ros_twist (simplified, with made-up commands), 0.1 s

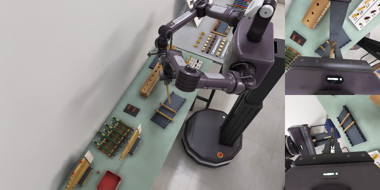R 469 49 1015, -34 77 -54, 26 -47 -84, 10. L 449 91 993, 4 -9 -99, -91 -41 0, 12. Base. Camera 331 986 2220, 17 -52 -84, -96 -27 -3

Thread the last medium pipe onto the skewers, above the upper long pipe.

right_twist: {linear: {x: 0.030, y: -0.031, z: 0.024}, angular: {x: 0.01, y: -0.03, z: -0.05}}
right_gripper: {position: 0.000}
left_twist: {linear: {x: -0.023, y: 0.040, z: -0.036}, angular: {x: 0.11, y: 0.10, z: 0.02}}
left_gripper: {position: 0.000}
cmd_vel: {linear: {x: 0.000, y: 0.000}, angular: {z: 0.00}}
